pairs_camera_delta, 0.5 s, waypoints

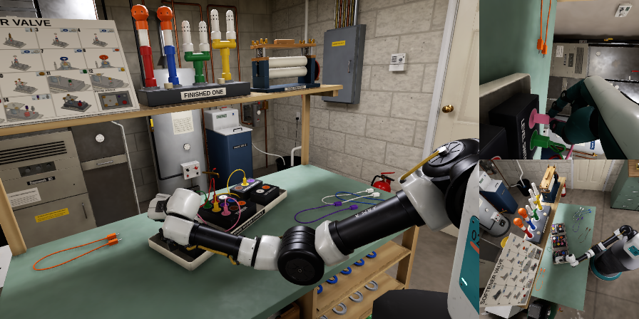R -230 187 879, 8 35 93, -99 -10 12, 0, tips 14 39 124, 25 53 125, 6 45 64, -10 42 57, -22 42 52. Base. Camera 547, -6 -94 -32

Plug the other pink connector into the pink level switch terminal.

position x=+6 y=+21 z=+8 rotation rx=-1.0 ry=+1.0 rz=-2.0 grip=+1 thumb thumb_x=+1 thumb_y=+7 thumb_z=-2 index index_x=-7 index_y=-4 index_z=-2 middle middle_x=+0 middle_y=-1 middle_z=+3 ring ring_x=+0 ring_y=+0 ring_z=+3 little little_x=+1 little_y=-1 little_z=+2 | base forward=+0 left=+0 turn_left=+0.0
